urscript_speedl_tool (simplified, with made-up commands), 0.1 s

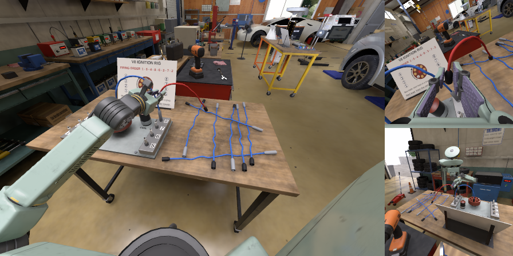R -145 262 517, 24 24 94, 84 44 -33, 18. Base. Head -29 41. Camera 1351, 0 66 75, 100 0 0

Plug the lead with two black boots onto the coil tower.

speedl(in_tool([-0.158, -0.208, 0.015, -0.02, 0.24, -0.16]), a=5)
rq_move(255)
set_base([0.000, 0.000, 0.00])
set_head([0.00, 0.00])
